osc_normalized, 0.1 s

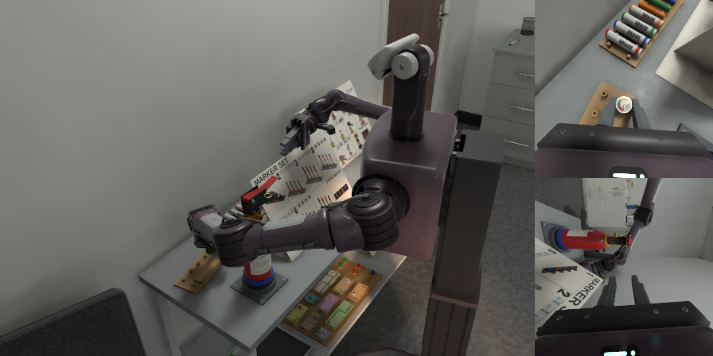R 447 -201 345, 19 97 -14, -8 15 99, 27. L 613 -9 42, 15 -55 -82, -96 -26 0, 27. Base. Camera -82 1002 1084, 37 -75 -54, -91 -41 -7

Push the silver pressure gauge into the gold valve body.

[0.000, 0.000, 0.000, 0.000, 0.000, 0.000, 0.51, 0.000, -0.001, 0.055, 0.000, 0.000, 0.000, 1.00, 0.000, 0.000, 0.000]
